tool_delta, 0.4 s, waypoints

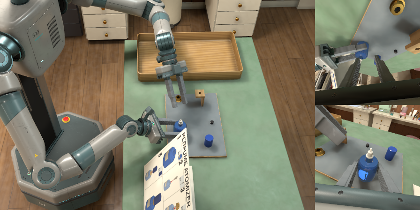R 108 1296 929, 83 47 29, 33 0 -94, 55. L 102 1220 1007, 24 71 -66, 80 24 55, 44. Base. Camera 1342, 1 77 63, 100 -1 0

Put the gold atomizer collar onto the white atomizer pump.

R499500500500500500490 L541539479478543469500
